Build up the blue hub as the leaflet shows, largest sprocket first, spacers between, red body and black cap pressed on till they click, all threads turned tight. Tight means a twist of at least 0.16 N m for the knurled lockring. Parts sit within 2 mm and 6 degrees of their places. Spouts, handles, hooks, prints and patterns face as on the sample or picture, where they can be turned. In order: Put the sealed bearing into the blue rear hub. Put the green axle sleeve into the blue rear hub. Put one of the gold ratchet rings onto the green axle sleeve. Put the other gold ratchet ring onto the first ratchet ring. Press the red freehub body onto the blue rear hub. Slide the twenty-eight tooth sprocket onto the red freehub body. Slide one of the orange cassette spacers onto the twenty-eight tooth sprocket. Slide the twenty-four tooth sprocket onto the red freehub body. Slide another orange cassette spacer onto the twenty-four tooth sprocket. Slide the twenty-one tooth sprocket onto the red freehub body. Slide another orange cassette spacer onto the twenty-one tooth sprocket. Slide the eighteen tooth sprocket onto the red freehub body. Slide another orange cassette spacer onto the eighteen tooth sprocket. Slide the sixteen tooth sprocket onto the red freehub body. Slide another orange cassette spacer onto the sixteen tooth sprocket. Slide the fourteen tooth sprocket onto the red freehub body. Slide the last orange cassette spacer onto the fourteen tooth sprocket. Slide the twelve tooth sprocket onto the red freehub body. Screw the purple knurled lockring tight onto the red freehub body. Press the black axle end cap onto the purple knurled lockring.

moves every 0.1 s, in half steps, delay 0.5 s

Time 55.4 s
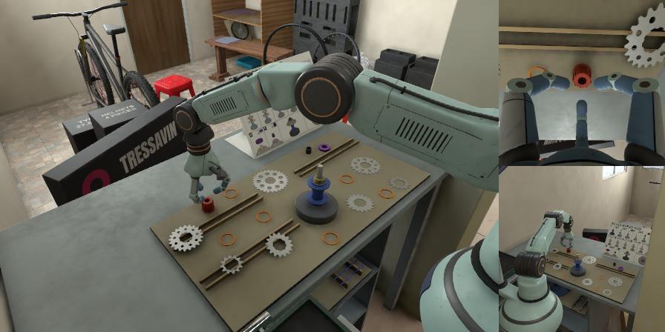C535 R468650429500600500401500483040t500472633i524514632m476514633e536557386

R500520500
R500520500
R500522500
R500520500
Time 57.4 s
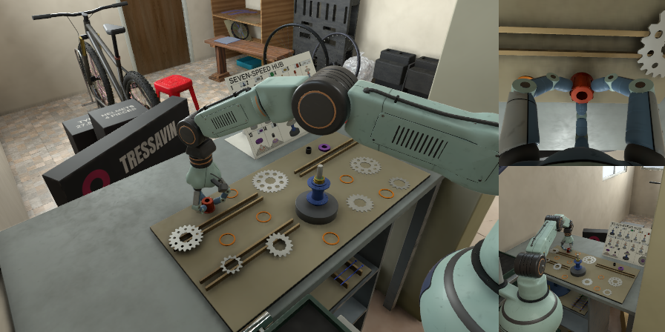C535 R468659429500600500401500483029t500477632i519512632m481510632e535563387

R500498500
R500492500
R502480500
R513462499500498498500
R527448498
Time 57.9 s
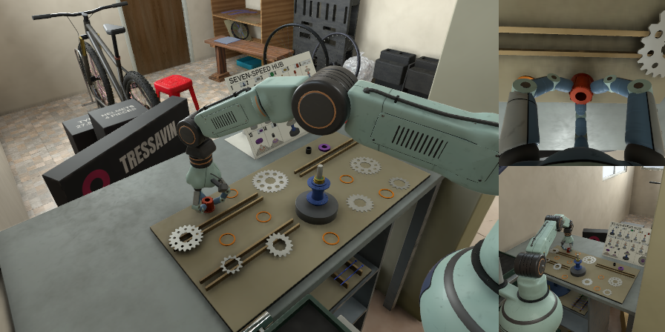C535 R468659429500600500401500483028t500478632i518512631m480509632e535563387

R556444496500496498500
R585448494500496498500
R598448493500496498500
R598450491500494498500t500520485i478483480m528489477
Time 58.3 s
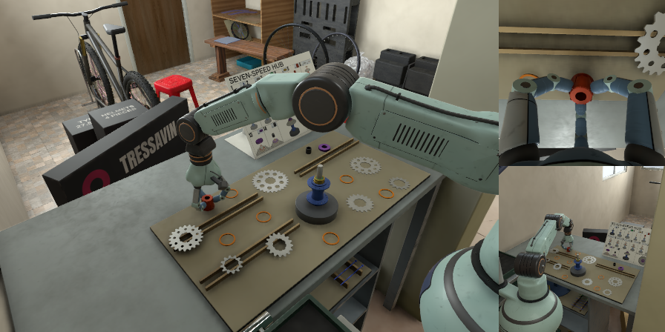C535 R468656429500600500401500483028t500478632i518512631m480509632e536561387

R600452493500494498500
R600452493501494496500
R598452493501494496500
R598452493501494496500
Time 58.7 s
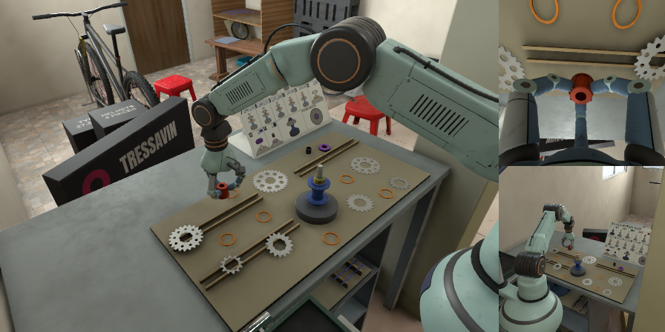C535 R482645428501600501402501480028t500478632i518512631m480509632e542542386

R600452493499494496500i478482479
R598452493499494496500
R598452493501494496500
R595452494501494496500
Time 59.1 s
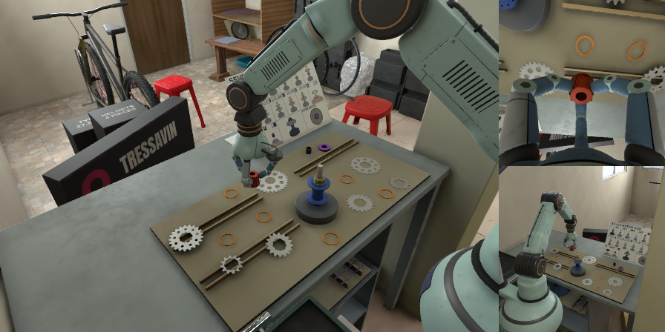C535 R504634426501600502403502476028t500478632i518512631m480510632e556521383

R592460493501494496500
R581472495501496496500i479481480
R554494497
R525514499498498498500
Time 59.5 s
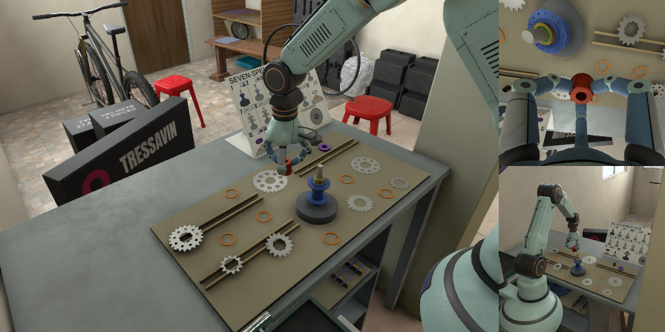C535 R525624425503600502404503471028t500478632i518512631m480510632e570507378

R506516501
hold
hold
hold
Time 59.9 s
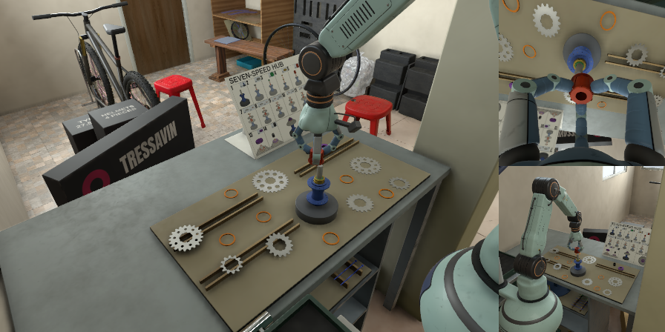C535 R544617423504600503405505468028t500478632i519512631m480510632e583498372

R500502500498504500500
R500506502498508502500
R500510502
R500512500m528490478
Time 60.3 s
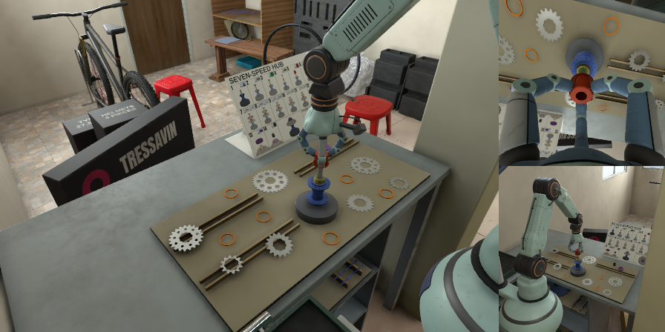C535 R545619423505600503406506467028t500478632i519512631m481510632e584498372

R500516500
R500522500
R500526500
R500524500i478480479
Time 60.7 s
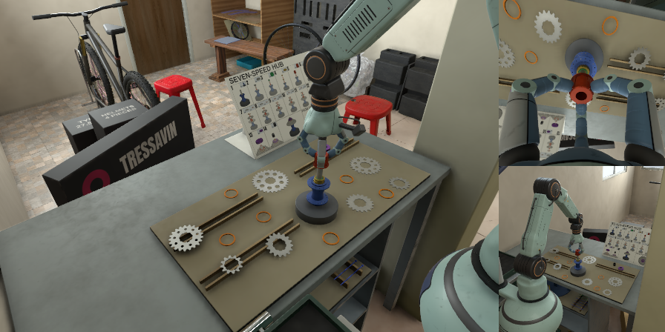C535 R545620423505600501405505470028t500478632i519512631m481510632e583498373

R502522500
R502522500
R500518500
R500512500
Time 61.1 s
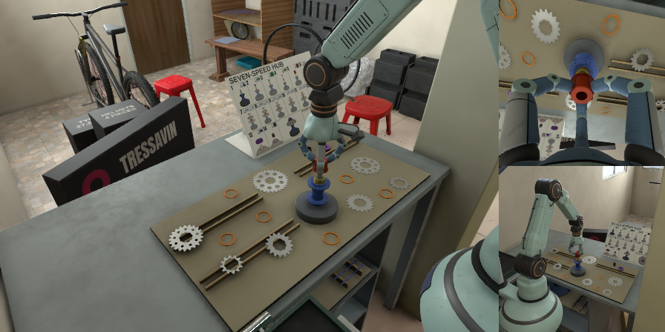C535 R545624423504600501405505470028t500478632i519512632m481511632e582500375

R502508500
R502508500
R500510500
R500514500
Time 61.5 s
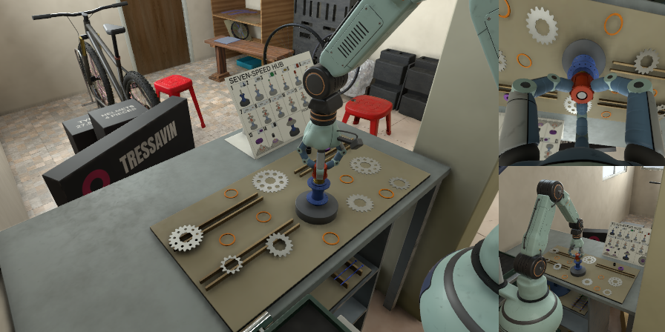C535 R545629423504600501405505470028t500478632i520511632m481511632e580502377

R500516500
R500516500
R500516500
R500518500
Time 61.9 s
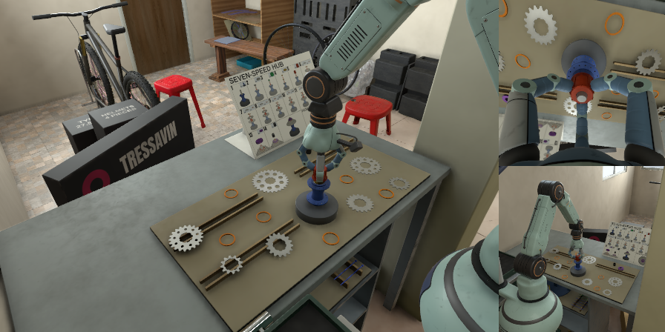C535 R545630423504600501405505470029t500478632i520511632m482511632e579502378

R500518500
R500518500
R500520498
R500522498t500519486i474486478m525485477
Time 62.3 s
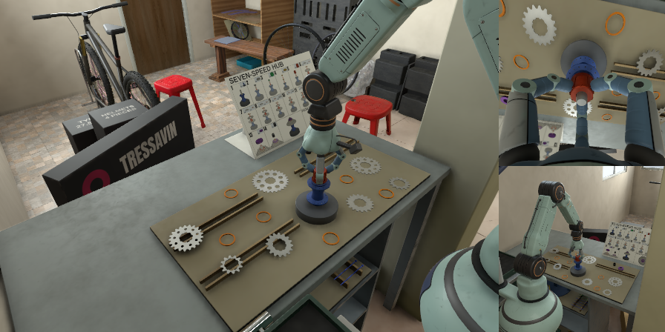C535 R545632423504600501405504470029t500478632i520511632m482511632e579503379

R502524500
R502526500
hold
R502524500t500519488i476485481m526486479
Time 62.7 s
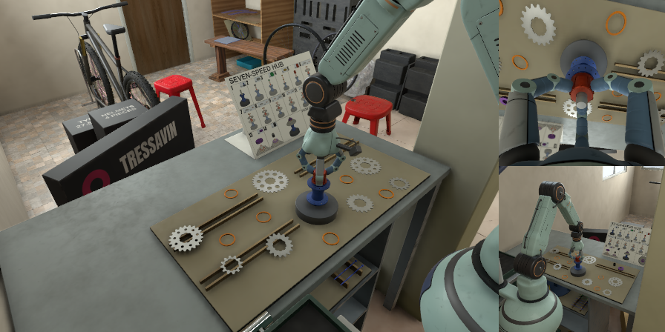C535 R545633423504600501405504470029t500478632i520511631m481511631e578504380

hold
hold
R500514500
R500504500t500515492i481488487m521489486
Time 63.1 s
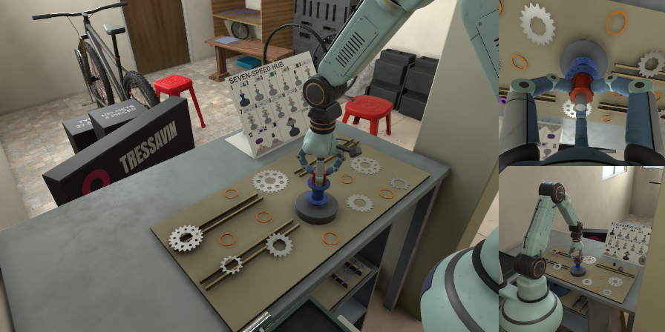C535 R545634423504600502405504470029t500477630i519512630m480510630e578504380

R502502500t500505497i493495496m508496496
Rt500499499i501500500m500501500
Rt500497499i502502500m498502500
Rt500495500i504502500m497502500
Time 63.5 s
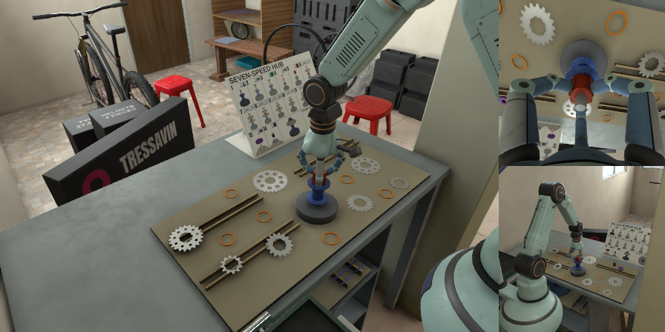C535 R545634423504600502405504470029t500477630i519512630m480510630e578504380

R500502500m497501500
Rt500498500m498501500
Rt500499501i501501501m499501501
R500498500t500499501i502501501m499502501
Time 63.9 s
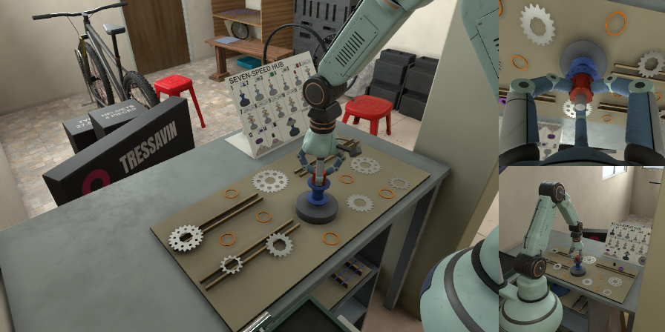C535 R545634423504600502405505470030t500477631i519512630m479510631e578504379

R500488500t500499501i502501501m499502501
R500472500t500499501i502500501m499502501
R498448502
R492434510500502500500t500496502i506503504m495504504
R472468535498508502500t500493508i515509515m485509514
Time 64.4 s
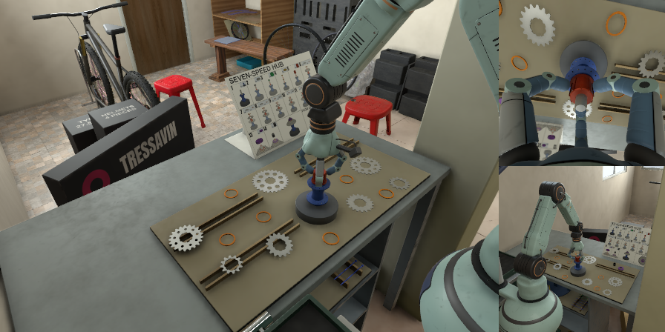C535 R545634423504600501405505470037t500472631i522514630m476512631e578504380

R450516559498512502500t500476514i525514514m475514514
R440548571500514502500t500472511i522513508m477513508
R440556571500514502500i514508502m486508502
R442558567501514504500
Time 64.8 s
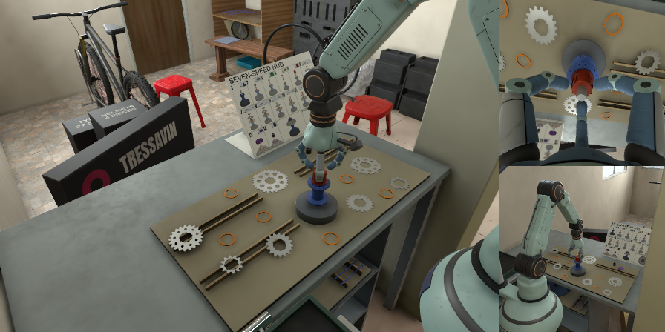C535 R545628423504600502405505470041t500471632i524514632m476514632e580501377

R442560567501514504500
R442562569501514504500
R444562570502514502500
R453564557502512502500
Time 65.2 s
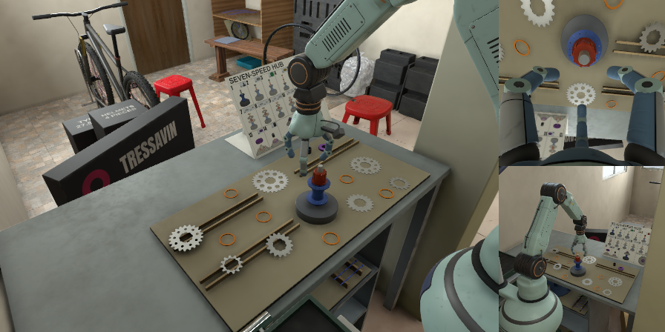C535 R536628434504600500403503478091t500449646i547527646m453527647e575507383

R462564545501510504500
R478552526
R492536510
R500518502502500500500
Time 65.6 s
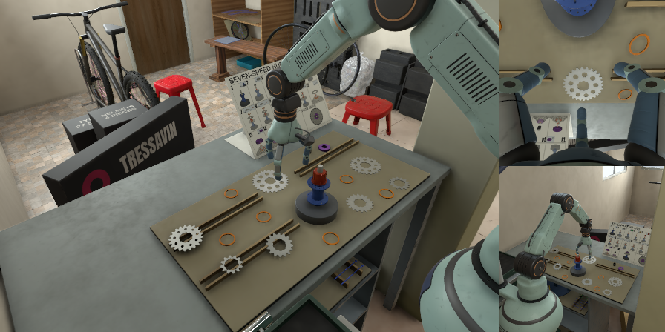C535 R523640449502600499401502488106t500439646i553531647m447531647e565524396

hold
hold
R500508500
R500514500500502500500
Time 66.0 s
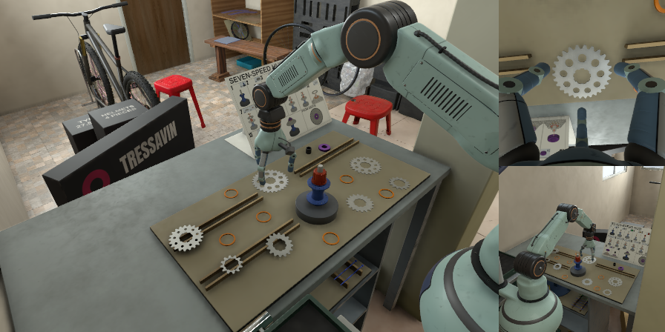C535 R516652458501600499400501495106t500439646i553531647m447531647e560540403

R500518500
R500520500
R500518500
R500512500
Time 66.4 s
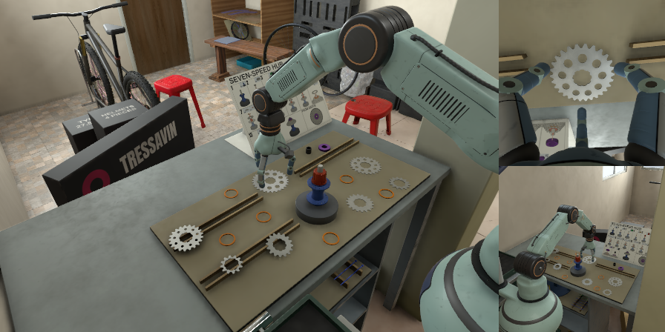C535 R515655459500600500400500495106t500439646i553531647m447531647e559542404

R500506500
hold
R500504500t500507500i496498500m504498500
hold
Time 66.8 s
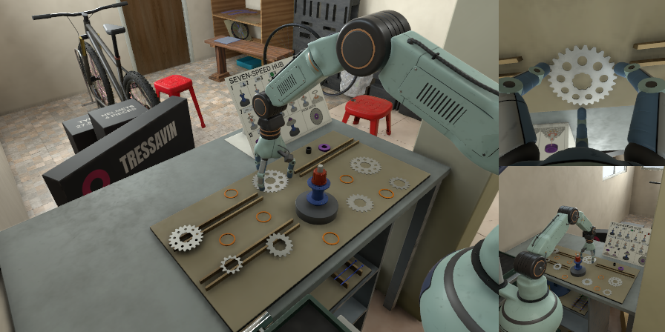C535 R515658459500600500400500496106t500439646i553531647m447531647e558544405

hold
Rt500503500i495497500m504497500
Rm504497500
Rm505497500
Rt500498500i495497500m505497500
Rm505497500
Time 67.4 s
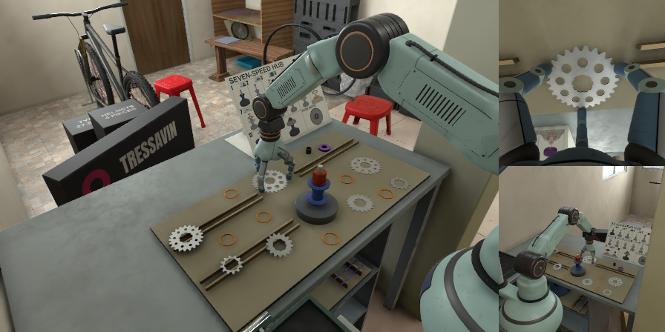C535 R515660459500600500400500496103t500443646i552530646m448530647e558545405

Ri495497500m505497500
Ri499499501m501500501
Rt500510500i488493500m512494500
Rt500519499i476487497m524488497
Rt500525497i467482493m533483493
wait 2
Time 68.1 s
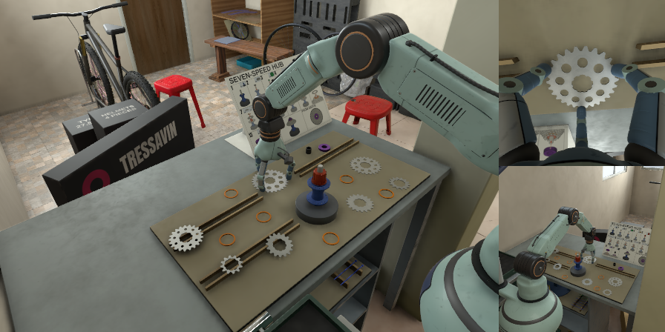C535 R515660459500600500400500496098t500441646i549528646m451527646e558545405

Ri468482494
hold
hold
R500498500
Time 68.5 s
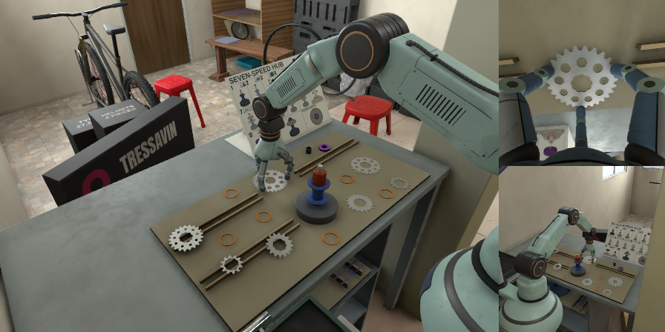C535 R515660459500600500400500496094t500446646i549527646m451526646e558545405

R500488500
R500470498
R505450495
R514430485500496500500
R522416474500494500500
R528408467500492500500
R532408464500492500500
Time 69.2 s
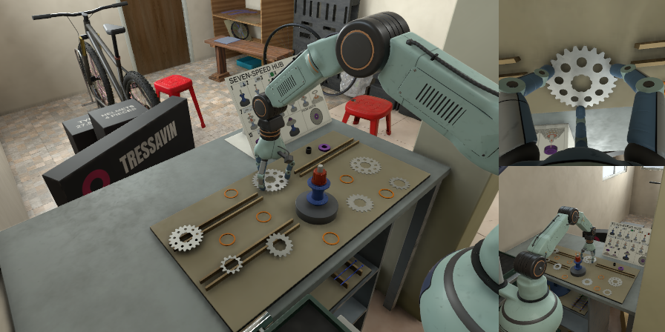C535 R515658459500600500400500496094t500446646i548527647m451525646e559544405

R533410462498492500500
R533410460498492500500i469482493m534485493
R539416453498490498500
R547428445498490498500
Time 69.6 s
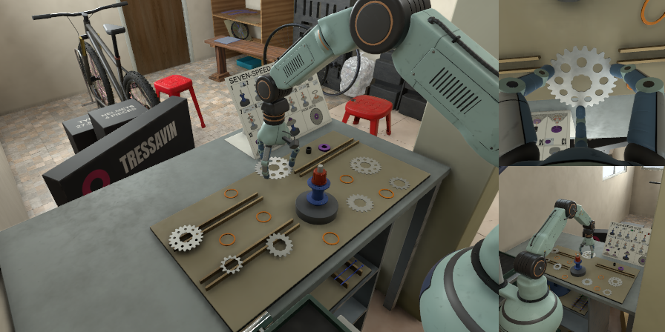C535 R518642455500600500400500493094t500446646i548527647m451525646e562532400

R555448436498486500500
R562470430500482500500
R563492428500480498500
R556508432498482498500
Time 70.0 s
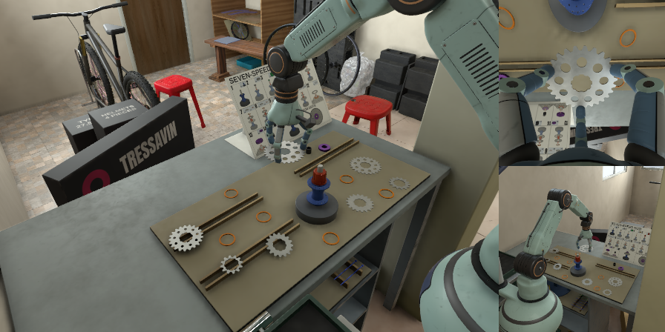C535 R526623446499600500401499487094t500446646i548527647m451525646e570515390

R539530453498488500500
R522546474
R508544490i469481493m535486493
R503532497
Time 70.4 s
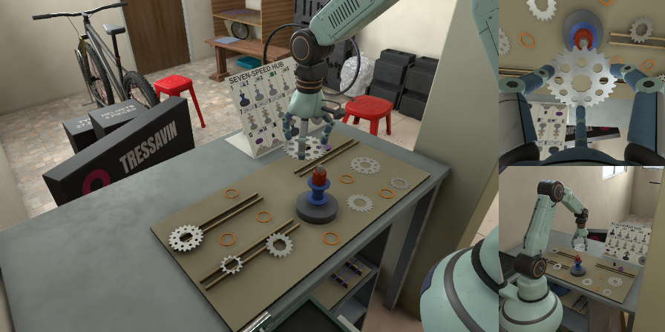C535 R538613432499600501403500475094t500446646i548527647m451525646e581501378

R500516500
hold
hold
hold
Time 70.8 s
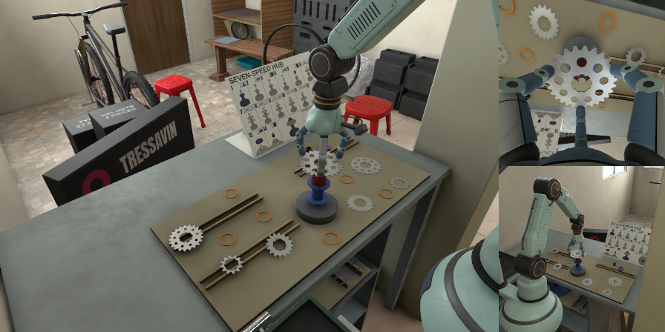C535 R545619423499600500405499468094t500446646i548527647m451525646e585498373

R500500500
R500502500500502500500
R500506500
R500510500500502500500
R500510500
R500510500
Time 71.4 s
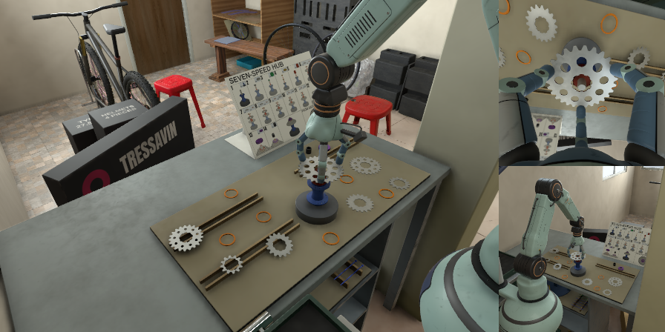C535 R545624423500600500405500468094t500446646i549527647m452526647e583499375

R500512500
R500512500
R500510500
R500510500
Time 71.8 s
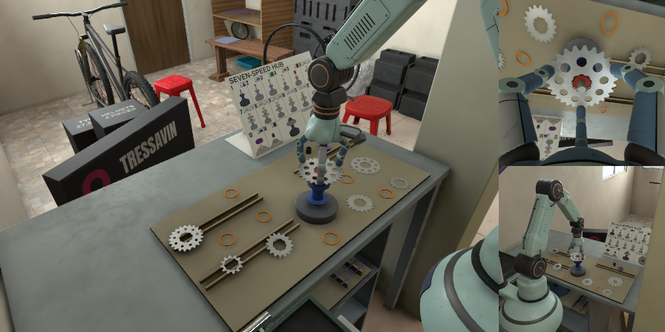C535 R545625423500600500405500470094t500446646i549527647m452526647e583500376

R500510500
R500510500
R500510500
R500510500
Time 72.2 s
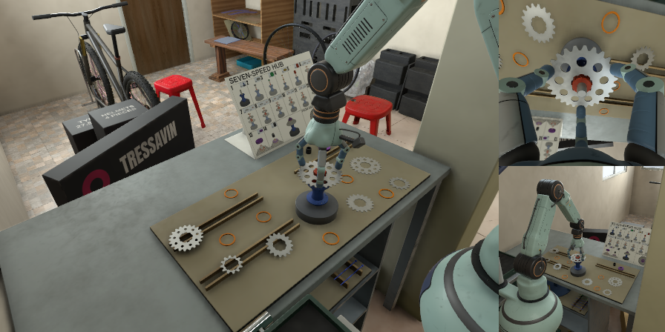C535 R545628423500600500405500470094t500446646i549527647m452526647e582501377

R500510500
R500512498
R500508498
R500502500
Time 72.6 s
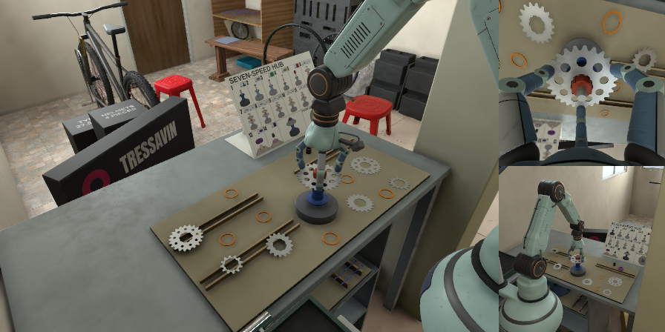C535 R545630423500600500405500470094t500446646i549527647m452526647e581502378

hold
hold
R500500500t500511499i484490498m518493498
Rt500501500i500501500m499500500
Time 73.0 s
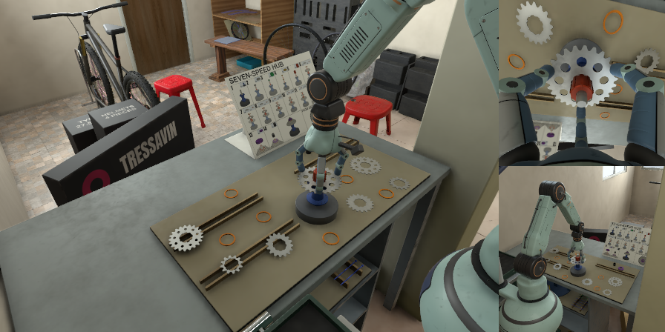C535 R545633423500600500405500470094t500446646i549527647m452526647e580503379

Rt500498500i502501500m498501500
Rt500495500i504502500m496502500
Rt500493500i506503500m495503500
Ri506504500m497503500
Ri502503500
Ri499501500m500502500
R500496500i498500500
R500490500
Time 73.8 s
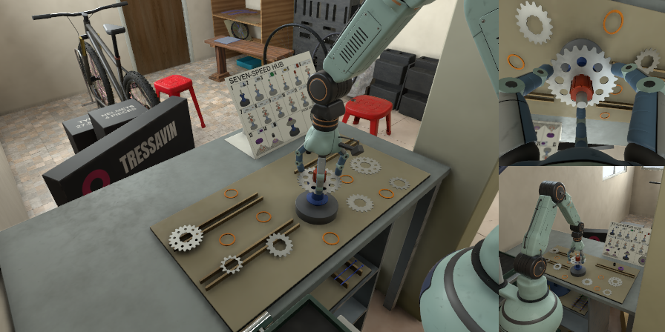C535 R545633423500600500405500470099t500443646i551528647m449527647e580503380

R500476500t500513500i491495500m510494500
R500460500t500512500i490494500
R501446494i490494500m510494500
R503434484500498500500t500504500i490494498m510494496
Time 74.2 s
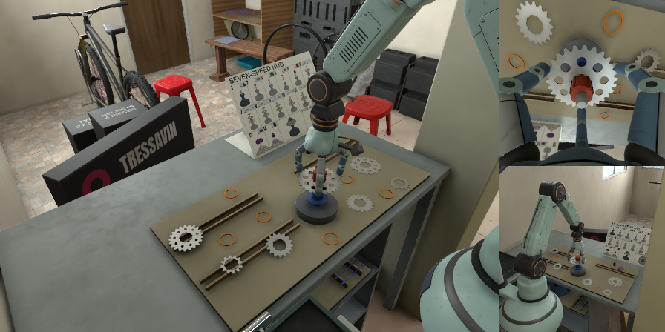C535 R545633423500600500405500470107t500439646i554531647m447530647e580503380

R506444464500496500500t500503500i490494494m510494492
R511466439500492500500t500506499i490494491m511494489
R513490423500490500500t500511492i490494488m505497494
R514504419498488498500t500512489i496498494m504498494
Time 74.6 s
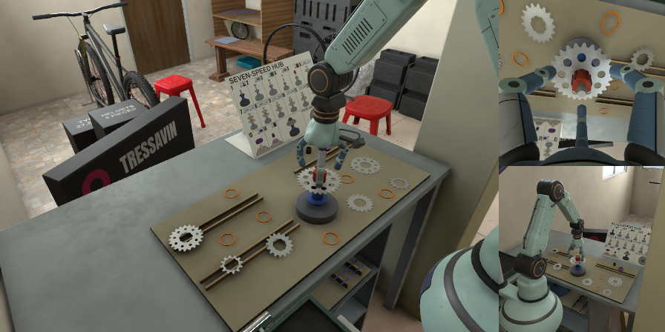C535 R545626423500600500405500470087t500450646i546526647m456525647e582501377

R512520425498488498500t500510489i498499497m502499498
R512542437498492500500t500508498i495497498m507496496
R508560455500494500500t500497503i498499498m501499498
R506574475t500499499
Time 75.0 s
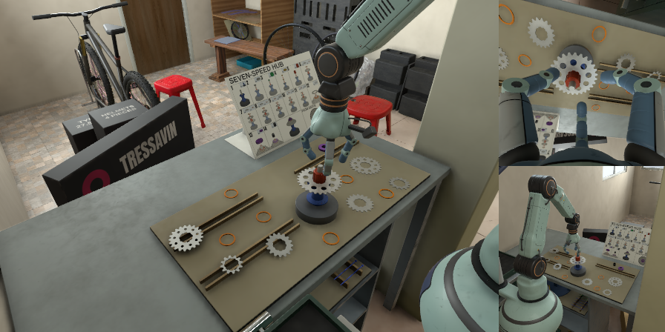C535 R547617415499600500406500467066t500454646i534520641m468518639e588494367

R502580490t500501496m499501500
R500582498t500505498i494496497m506497497
R500582500t500498502i501500500m500501500
R500582500t500499499
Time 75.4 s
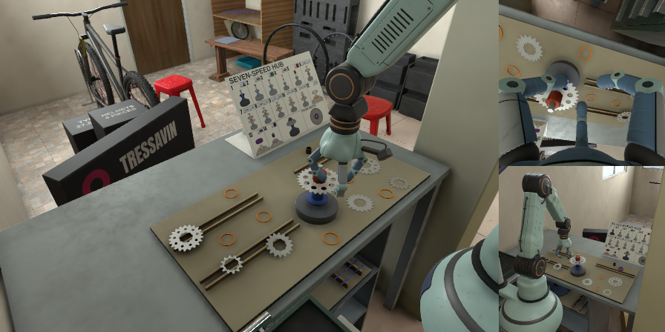C535 R549621399500600500409500460048t500468635i528516634m472516634e590492361

R500574500i503502501
R500562500t500501497
R500546500
R500530500
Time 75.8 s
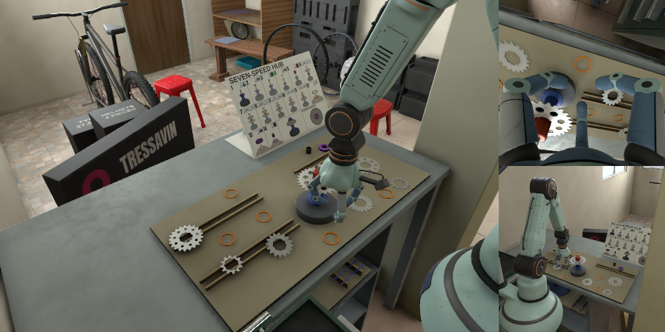C535 R550640396501600500409501458042t500469635i524514632m476514631e580498369

R500514500
R500506500
hold
hold
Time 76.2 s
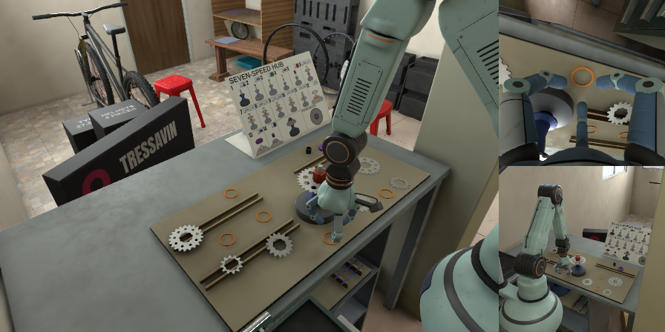C535 R550654396501600500409501458047t500468633i527515632m473516632e569508379

hold
R500506500
R500514500
R500518500
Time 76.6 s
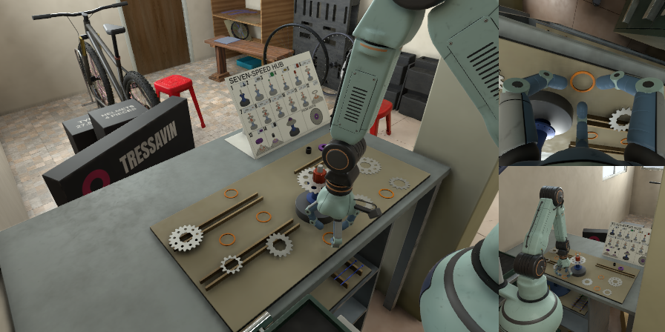C535 R550659396500600500409500458047t500468632i527515633m473516632e566512381

R500518498
R500516498
R498512500
R500508500
hold
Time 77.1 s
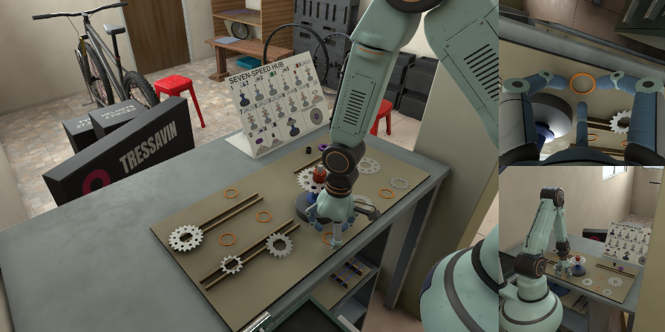C535 R550661396500600500409500458047t500468632i527515633m473516632e565513382

hold
Rt500504500i496498500m504497500
hold
Rm504497500
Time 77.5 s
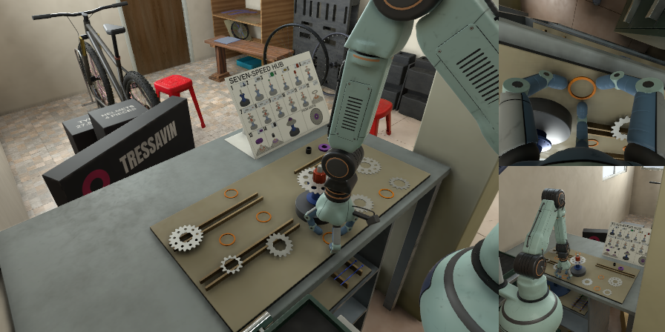C535 R550663395500600500409500458047t500468632i527515633m473516632e563516384

Rt500506500i496498500m504497500
Ri496498500m504498500
Rt500501500i500500501m501499500
Rt500502498i497497498m504498498
Ri496497497m505497497
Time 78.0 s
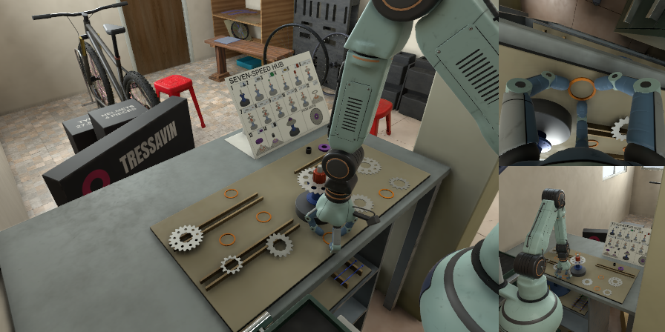C535 R550664395500600500409500458040t500472632i524514632m476514632e563516384

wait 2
R500492500t500504498i495497497m506497497
R500482500i494497497
R500462502t500505498i494496497m507497497
R499442504t500506498i493496497
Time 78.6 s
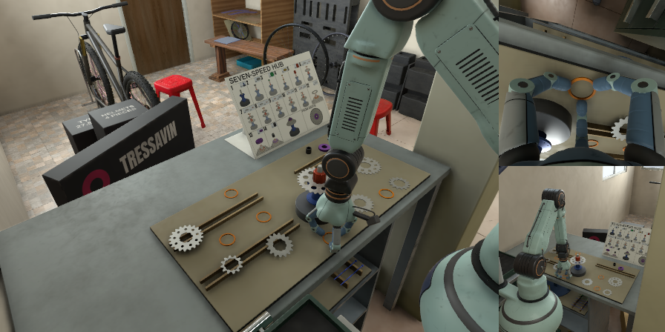C535 R550664395500600500409500458036t500474632i523513632m478513632e563516384

R498418508t500506497i492495496m508496496
R497402512t500507497m509495496
R497396516i491494495m510495495
R496398520t500508496i490493495m510494494
